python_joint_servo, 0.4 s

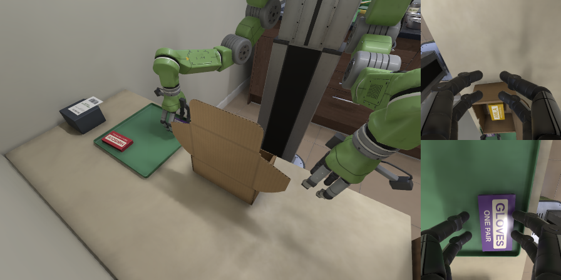R joints 16 -26 66 63 134 129 -65, 432 -299 28, -1 0 -100, -100 -4 1, 66, tips 18 -41 146, 18 41 146, -18 41 146, -18 -40 146. L joints 9 -7 73 49 87 -164 -119, 506 219 150, -4 -20 -98, 99 -17 0, 25, tips 18 21 147, 18 -21 146, -18 -21 146, -18 21 146. Torso joints 679. Base. Camera 847 158 542, -57 -41 -71, -57 82 -2
right.servo_j([0.283, -0.460, 1.154, 1.098, 2.330, 2.255, -1.138])
right.gripper.move(0.066)
right.move_thumb(0.018, -0.041, 0.146)
right.move_index(0.018, 0.041, 0.146)
right.move_middle(-0.018, 0.041, 0.146)
right.move_ring(-0.018, -0.040, 0.146)
left.servo_j([0.165, -0.129, 1.277, 0.854, 1.512, -2.856, -2.085])
left.gripper.move(0.025)
left.move_thumb(0.018, 0.021, 0.147)
left.move_index(0.018, -0.021, 0.146)
left.move_middle(-0.018, -0.021, 0.146)
left.move_ring(-0.018, 0.021, 0.146)
torso.move(0.679)
base.move(0.000, 0.000, 0.000)

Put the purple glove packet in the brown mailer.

right.servo_j([0.287, -0.466, 1.130, 1.111, 2.351, 2.225, -1.122])
right.gripper.move(0.065)
right.move_index(0.018, 0.041, 0.147)
right.move_middle(-0.018, 0.041, 0.147)
right.move_ring(-0.018, -0.041, 0.146)
left.servo_j([0.164, -0.125, 1.275, 0.851, 1.511, -2.855, -2.084])
left.gripper.move(0.026)
